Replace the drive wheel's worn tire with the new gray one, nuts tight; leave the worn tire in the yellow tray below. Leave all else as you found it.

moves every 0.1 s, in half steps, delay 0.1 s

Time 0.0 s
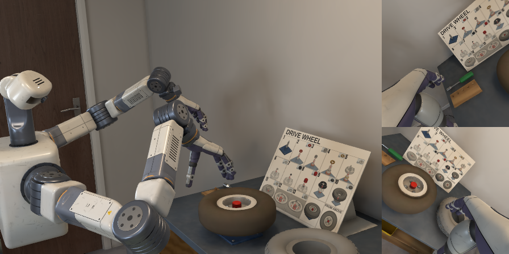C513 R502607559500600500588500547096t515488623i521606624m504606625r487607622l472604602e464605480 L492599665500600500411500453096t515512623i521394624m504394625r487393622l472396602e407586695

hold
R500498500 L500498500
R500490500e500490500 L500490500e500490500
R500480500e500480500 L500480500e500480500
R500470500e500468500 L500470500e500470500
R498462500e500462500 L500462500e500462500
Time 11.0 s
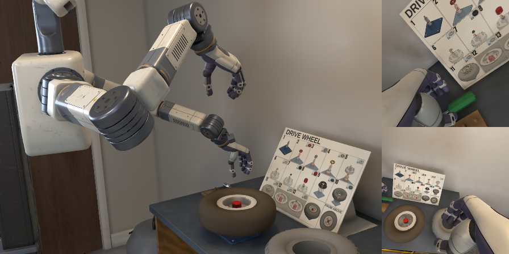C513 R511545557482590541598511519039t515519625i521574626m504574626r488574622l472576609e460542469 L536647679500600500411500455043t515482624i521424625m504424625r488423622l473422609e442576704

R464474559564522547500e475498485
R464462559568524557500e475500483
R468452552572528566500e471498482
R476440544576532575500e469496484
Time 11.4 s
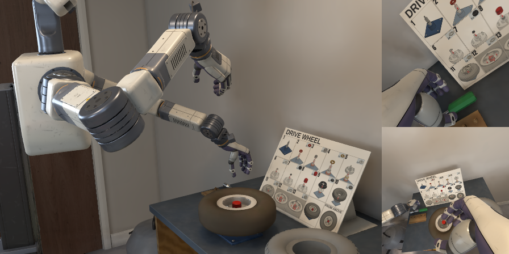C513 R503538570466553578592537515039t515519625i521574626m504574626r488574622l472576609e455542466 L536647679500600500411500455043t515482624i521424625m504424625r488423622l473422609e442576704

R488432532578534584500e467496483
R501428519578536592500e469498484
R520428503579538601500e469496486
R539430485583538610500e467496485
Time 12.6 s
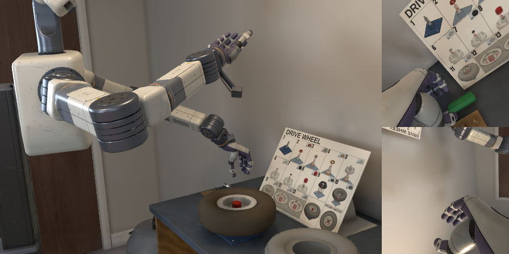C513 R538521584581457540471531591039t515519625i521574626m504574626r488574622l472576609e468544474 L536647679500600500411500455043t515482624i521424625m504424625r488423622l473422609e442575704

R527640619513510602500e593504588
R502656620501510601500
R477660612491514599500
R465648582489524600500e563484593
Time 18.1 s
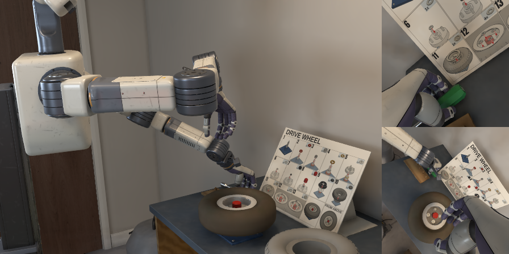C513 R509588606477594475565534568039t515519625i521574626m504574626r488574622l472576609e497540518 L540668681500600499411500455024t517471624i521432625m504433625r488434622l472436609e445584692

L468434488484504492500t499473490i499517495m500508497
L448432478474508487500t500471489e436478587
L424436468464512480500t500469487i499518494m500509497r500505498e410482595
L407440460456516476500e390488590
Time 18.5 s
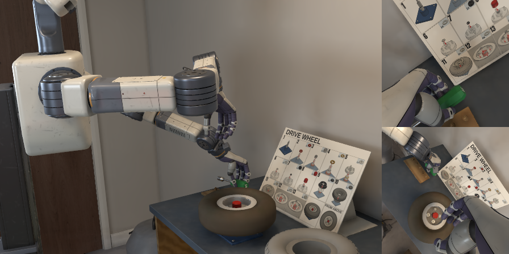C513 R509588606477594475565534568039t515519625i521574626m504574626r488574622l472576609e497540518 L531654676509598483409502459024t515471624i521433625m504433625r488434622l472436609e433581709

L396446453451518473500e379494578
L395448452447518472500
L396452455447516472500
L404456463450512471500
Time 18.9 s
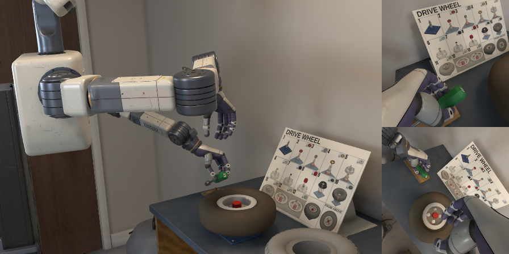C513 R509588606477594475565534568039t515519625i521574626m504574626r488574622l472576609e497540518 L511643666523584451405507468023t515471624i520433625m504433625r487434621l472436609e409580722

L422464482454502472500
L438472501459492475500
L456480518465482476500
L471488534469476477500
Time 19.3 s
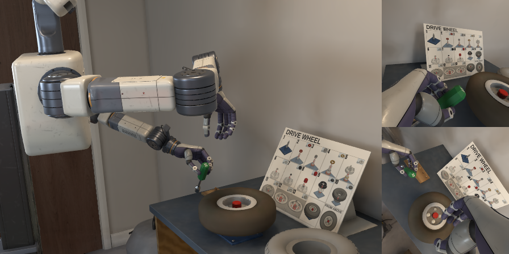C513 R509588606477594476565534568039t515519625i521574626m504574626r488574622l472577609e497540518 L499636664539561431409515461023t515471624i520433625m504433625r487434621l472436609e386588720

L480492546471470478500
L483492560467462477500
L481492567465456475500
L480494571463452474500
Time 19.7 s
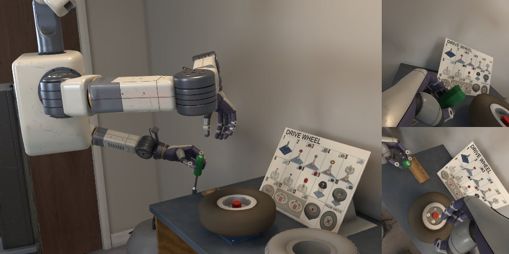C513 R509588606477594475565534568039t515519625i521574626m504574626r488574622l472576609e497540518 L496633675564537433424517437023t515471624i520433625m504433625r487434621l472436609e367604703

L482494570463452474500
L484498564463454474500
L488504557467460477500
L491512541475468483500
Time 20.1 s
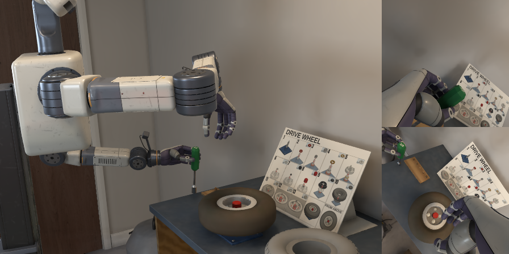C513 R509588606477594475565534568039t515519625i521574626m504574626r488574622l472576609e497540518 L493632689586509451450510414023t515471624i520433625m504433625r487434621l472436609e360617677

L497516528483478487500
L498518514490488491500
L500514506495494497500e511510474
L502510500
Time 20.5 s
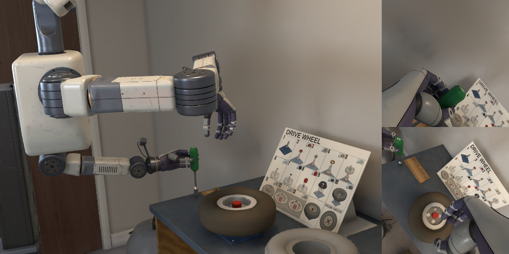C513 R509588606477594475565534568039t515519625i521574626m504574626r488574622l472576609e497540518 L492635694591500460460505409023t515471624i520433625m504433625r487434621l472436609e362621668

hold
hold
hold
L500502500
L500506500
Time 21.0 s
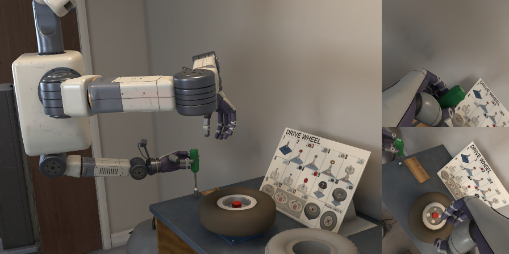C513 R509588606477594475565534568039t515519625i521574626m504574626r488574622l472576609e497540518 L492635694592500460460505408023t515471624i520433625m504433625r487434621l472436609e363621667

L499508498
L499510498500500498500
L500508498
L500506500
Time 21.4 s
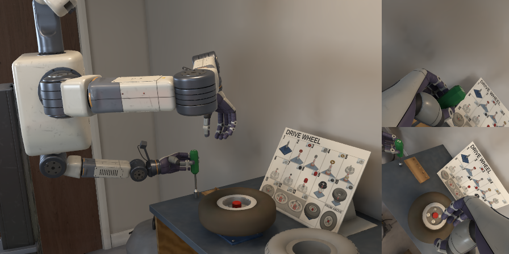C513 R509588606477594475565534568039t515519625i521574626m504574626r488574622l472576609e497540518 L492637693592500460460505408023t515471624i520433625m504433625r487434621l472436609e363621666

hold
hold
L500500500
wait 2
Lt500484496i500509498m500505499r500502499
Lt501500500i500501500m500501500r500501500
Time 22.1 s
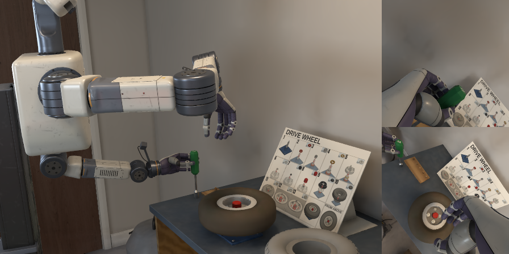C513 R509588606477594475565534568039t515519625i521574626m504574626r488574622l472576609e497540518 L492638693592499460460505408024t515472624i520432625m504433625r487433621l472436609e364621666

Lt500502500i500498500m500498500r500498500l500498500
Lt500503500i500496500m500496500r500496500l500495500
Lt500511500i500489500m500489500r500489500l500487500
Lt500524500i500478500m500480500r500479500l500476500
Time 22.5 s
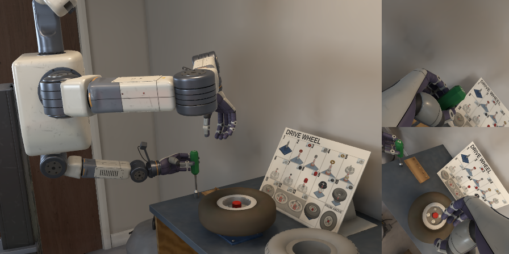C513 R509588606477594475565534568039t515519625i521574626m504574626r488574622l472576609e497540518 L492638693592499460460505408035t515477624i520427625m503427625r487428621l472430609e364621666

Lt500519500i501484500l500482500
Ll501491499
Ll501498499
Ll501499500
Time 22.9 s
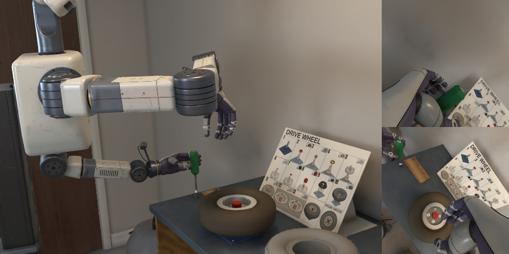C513 R509588606477594475565534568039t515519625i521574626m504574626r488574622l472576609e497540518 L492638693592499460460505408070t515496624i521411625m503411625r487411621l473411609e364621666

hold
Ll500499500
Ll499498499
hold
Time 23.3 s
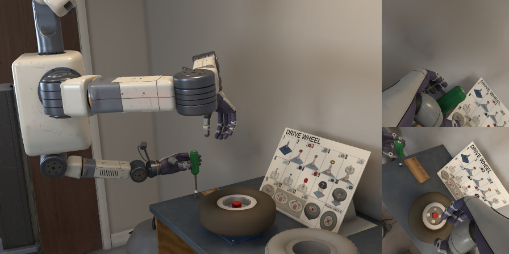C513 R509588606477594475565534568039t515519625i521574626m504574626r488574622l472576609e497540518 L492638693592499460460505408070t515496624i521411625m503411625r487411621l473410609e364621666

hold
Ll500499500e496494517
Le494490530
Ll501501500e493490533
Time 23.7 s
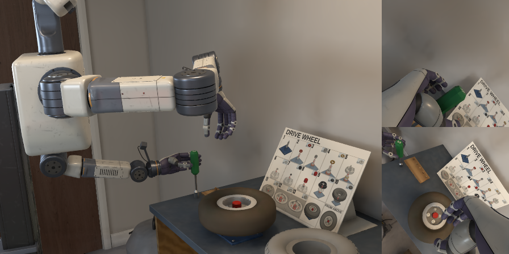C513 R509588606477594475565534568039t515519625i521574626m504574626r488574622l472576609e497540518 L492637693592499460460505408070t515496624i521411625m503411625r487411621l472408608e363620669

Le496490532
Le495488534
Le497486536
Le498486541
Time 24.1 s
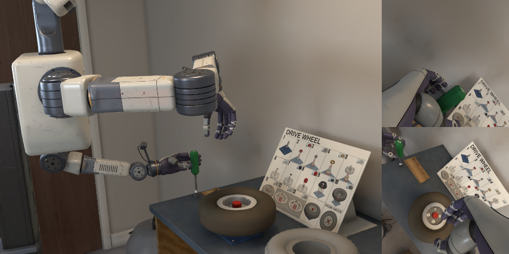C513 R509588606477594475565534568039t515519625i521574626m504574626r488574622l472576609e497540518 L492638693592499460460505409070t515496624i521411625m503411625r487411621l473409608e362618676

Le499484545
Le502480550
Le505476553
Le510472558
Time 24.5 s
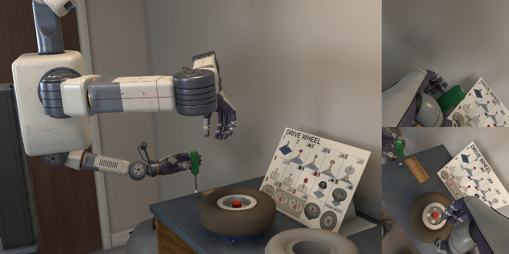C513 R509588606477594475565534568039t515519625i521574626m504574626r488574622l472576609e497540518 L492637693592499460460505409070t515496624i521411625m503411625r487411621l473409608e363614686

Le513470563
Le518466567
L502502500e520472553
L505504497498500501500e514486524
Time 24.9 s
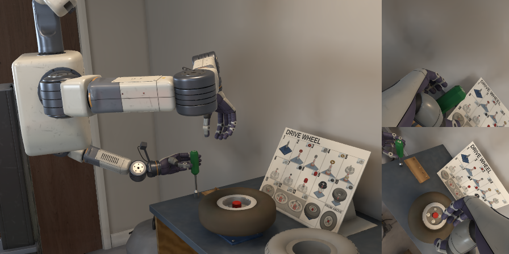C513 R509588606477594475565534568039t515519625i521574626m504574626r488574622l472576609e497540518 L492638693592499460460505408070t515496624i521411625m503411625r487411621l473409608e366608698

L510506494495500503500
L519508490495498503500
L527514490493490504500
L535518492493478504500
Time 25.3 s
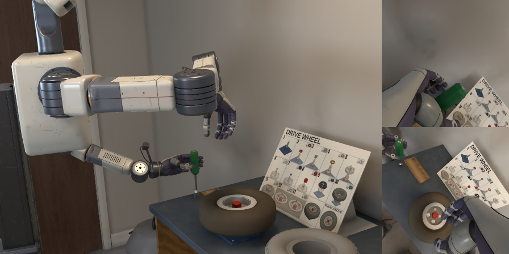C513 R509588606477594475565534568039t515519625i521574626m504574626r488574622l472576609e497540518 L496640692593500462462501407070t515496624i521411625m503411625r487411621l473409608e368611695

L540518496493466504500
L546520497494458507500
L544520497494458507500
L536518497495464505500
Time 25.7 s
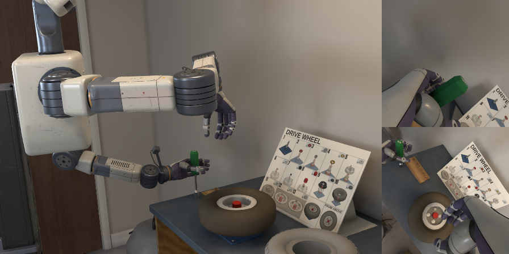C513 R509588606477594475565534568039t515519625i521574626m504574626r488574622l472576609e497540519 L505644693599502487487496401070t515496624i521411625m503411625r487411621l473409608e376621675

L523512498497476503500
hold
hold
hold
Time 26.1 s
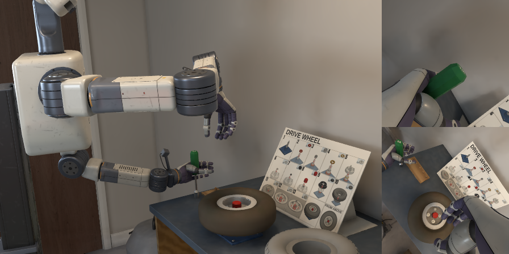C513 R509588606477594475565534568039t515519625i521574626m504574626r488574622l472576609e497540518 L508645693600504498498494400070t515496624i521411625m503411625r487411621l473409608e381624669

hold
Lt500497500i500507500m501507500r500507500l499506501
Li500515501m500513501r500515501l497515503
Li502513501m499513501r498516500l498518503
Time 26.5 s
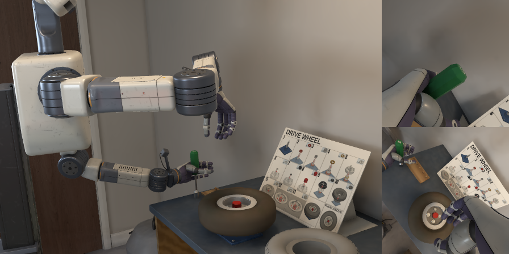C513 R509588606477594475565534568039t515519625i521574626m504574626r488574622l472576609e497540518 L508645693600504498498494400061t515494624i521418626m504418626r487418622l471416610e381624669

Li502519497m500518495r499519496l499518501
Li501519496m501518494r501518495l502517499
Li499519495m502517493r502517494l504516498
Li498517493m501516491r502516492l505515496
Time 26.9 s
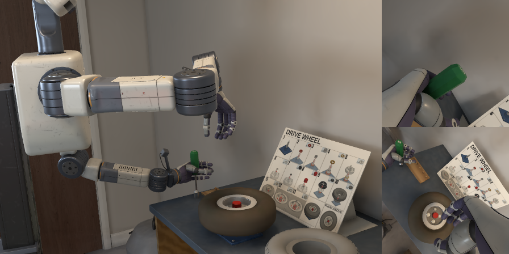C513 R509588606477594475565534568039t515519625i521574626m504574626r488574622l472576609e497540518 L507645693600504498498494400037t515493624i522442622m505440620r487442617l472439610e381624669

Li498517491m500515490r502515491l506515495
Li498516490m500514489r502514490l506514493
Li498514489m501513488r502513489l505513492
Li499510491m501512488r502512488l505513491
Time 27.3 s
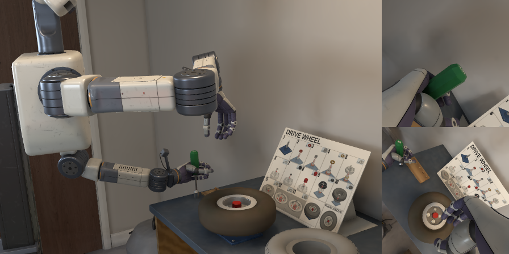C513 R509588606477594475565534568039t515519625i521574626m504574626r488574622l472576609e497540518 L507645693600504498498494400017t515493624i520463610m505459606r490461604l479458602e381624669

Li499506493m500510487r501510487l505512490
Li500503494m500509486r501509487l504508491
L504498499i500502495m500507487r501508486l504504493
L509494498i500501495m500503489r501505487l503502494
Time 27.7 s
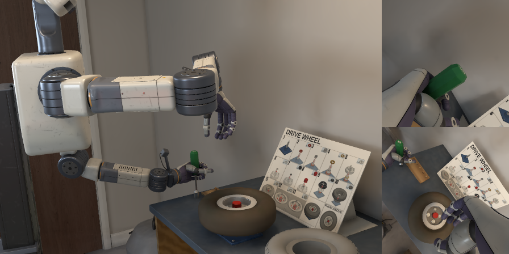C513 R509588606477594475565534568039t515519625i521574626m504574626r488574622l472576609e497540518 L508645693600504498498494400008t515493625i519470601m505471588r492473588l482471590e381624669

L509492498i500501495m500500492r500503490l503501495
Li500501495m500499494r500500492l503501495
Li500500495m500498494r500499493l503500495
Li500500495m500498495r500499494l503500495
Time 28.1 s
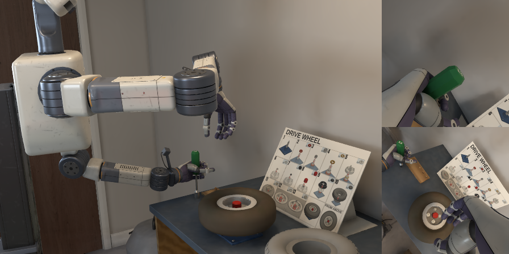C513 R509588606477594475565534568039t515519625i521574626m504574626r488574622l472576609e497540518 L509644692600504498498494400007t515493624i519471594m505471578r492474576l482473583e382624668

Li500500495m500497495r499498494l502500495
Li500500494m500497495r499498495l502499495
Li500500494m500497495r499497495l502499495
Li500499495m500497495r499497495l502499495
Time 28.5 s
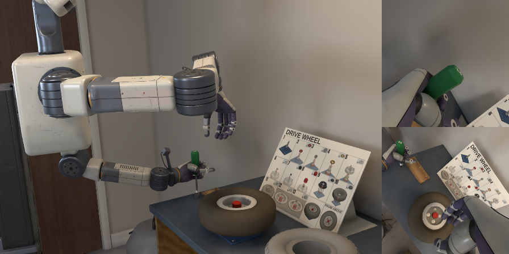C513 R509588606477594475565534568039t515519625i521574626m504574626r488574622l472576609e497540518 L509644692600504498498494400009t515493624i519471586m505467572r492472569l482473577e382624668

Li500499495m500497495r499497496l502499495
Li500499495m500497495r499497496l502499495
Li500499495m500497495r499496496l502499494
R500500500500506502500 Li500498495r500496496l502499494
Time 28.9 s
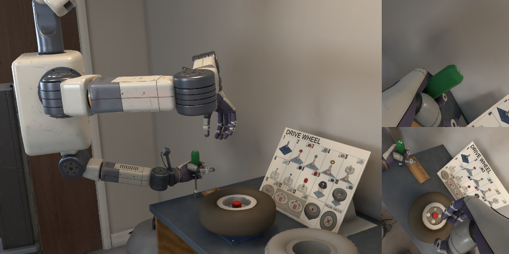C513 R509588606477594475565534568039t515519625i521574626m504574626r488574622l472576609e497540518 L509644692600504498498494400010t515493624i519469580m505466570r491468563l482472570e382624668

R500500498500542502500e501492504 L500496498500506500500i500498495m500497495r500496497l502499494
R503500497500580500500 L499490496500512500500i500498495r500496497l502498494
R503500495500602500500 L498480493500522500500i500498495l501498495
R501500494500608500500e505488522 L495472488500530500500e472484555
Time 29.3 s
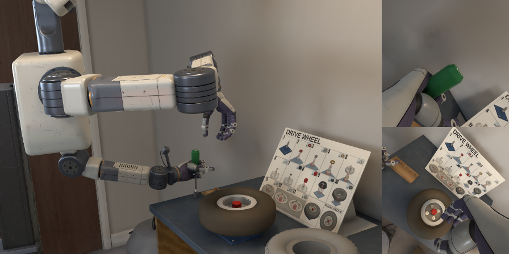C513 R509588606467594488588535533039t515519625i521574626m504574626r488574622l472576609e497539520 L509642691599504490490494401012t515493624i519466573m505466569r491467562l482470564e380623672

R499500496498610500500 L493464486500536500500
R499500496498608500500 L496464484500540500500i501497496m500496496r499496496l500497497
R499500496500608500500e506488534 L496464483500540500500
R497500495500608500500e504474532 L498464477500540500500
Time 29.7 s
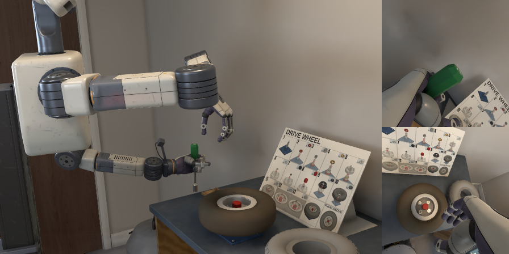C513 R509588606468594514586535463039t515519625i521574626m504574626r488574622l472576609e498537525 L508635687593503464465494407013t515493624i520465571m505465569r490466562l480468561e375618685

R497500495500608500500e502454533 L501466465500540500500
R495500495500610500500e499448535 L503464455500542500500r500496496l501499499
R495498497500608500500e495440534 L506464444500540500500
R495500497500602500500e495452528 L510464437502540500500
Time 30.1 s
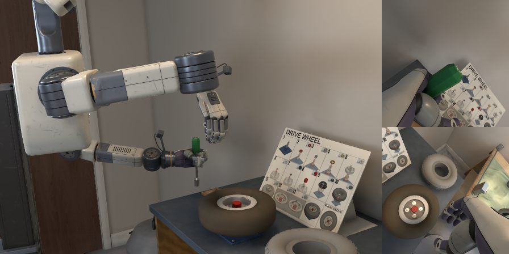C513 R509588606486594532537535414039t515519625i521574626m504574626r488574622l472576609e498527532 L508628677580503440440494420013t515493624i520465571m505465569r490466562l480467560e375612695

R499498498498568500500 L512466431502540500500
L512466431500540500500
R502502499500504500500 L512466429500540500500
R500502498 L512464429500540500500
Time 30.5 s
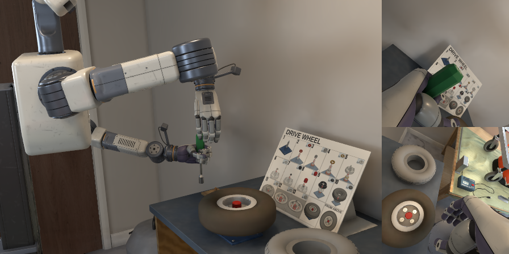C513 R509588606497594534510534406039t515519625i521574626m504574626r488574622l472576609e498523534 L509621662560503420421494440013t515493624i520465571m505465569r490466562l480467560e386600711

L512466431500540500500
L512464431500540500500
L512464429502542500500
L513464427502542500500
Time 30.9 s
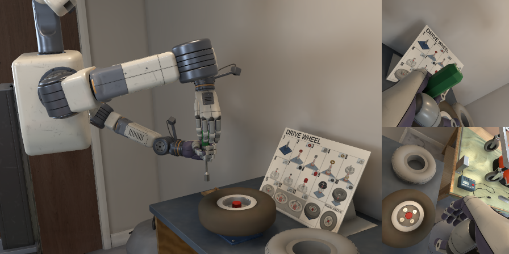C513 R509588606497594534510534407039t515519625i521574626m504574626r488574622l472576609e498524534 L511614647536503407407494464013t515493624i520465571m505465569r490466562l480467560e404586720

L513464427500540500500
R500500500 L515466425500540500500
L520472423495538503500
L529480419486534507500
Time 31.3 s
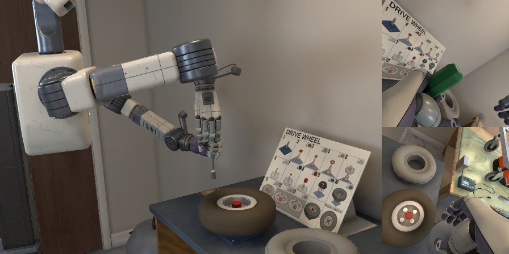C513 R509588606496594534511534407039t515519625i521574626m504574626r488574622l472576609e498524534 L513608632510502401401494490013t515493624i520465571m505465569r490466562l480467560e423574719

L541494411474530512500
L551508408467524516500
L549518413467518516500
L539522427471514515500
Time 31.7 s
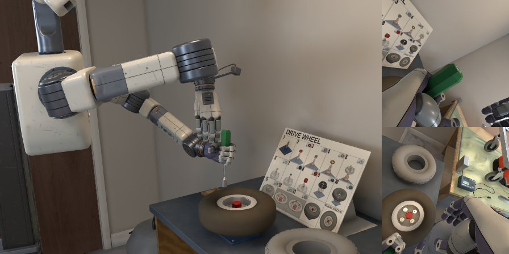C513 R509588606496594534510534407039t515519625i521574626m504574626r488574622l472576609e498524534 L521608615493481402402485510013t515493624i520465571m505465569r490466562l480467560e442576704

L522522454481508510500
L508516477490502506500
hold
hold
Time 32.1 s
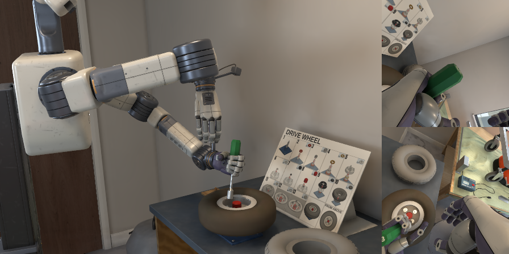C513 R509588606496594534511534407039t515519625i521574626m504574626r488574622l472576609e498524534 L524611608490471405403481516013t515493624i520465571m505465569r490466562l480467560e446580695

hold
hold
hold
L500500500e509490498
